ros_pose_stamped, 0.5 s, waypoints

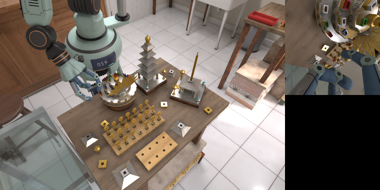R 353 -156 145, 44 28 -85, 78 35 52, 44, tips 0 29 102, 26 15 147, -26 15 147. Base. Camera 856 -201 655, -57 31 -76, 51 86 -3
pose: {position: {x: 0.3530, y: -0.1555, z: 0.1452}, orientation: {x: 0.513, y: 0.814, z: 0.246, w: 0.114}}
gripper: {position: 0.0435}
thumb: {thumb_x: 0.0000, thumb_y: 0.0289, thumb_z: 0.1019}
index: {index_x: 0.0264, index_y: 0.0148, index_z: 0.1468}
middle: {middle_x: -0.0263, middle_y: 0.0148, middle_z: 0.1468}
base: {forward: 0.0000, left: 0.0000, turn_left: 0.000}

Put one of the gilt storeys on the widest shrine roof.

pose: {position: {x: 0.3940, y: -0.1791, z: 0.0595}, orientation: {x: 0.424, y: 0.849, z: 0.281, w: 0.140}}
gripper: {position: 0.0437}
thumb: {thumb_x: 0.0000, thumb_y: 0.0288, thumb_z: 0.1020}
index: {index_x: 0.0270, index_y: 0.0144, index_z: 0.1467}
middle: {middle_x: -0.0264, middle_y: 0.0146, middle_z: 0.1468}
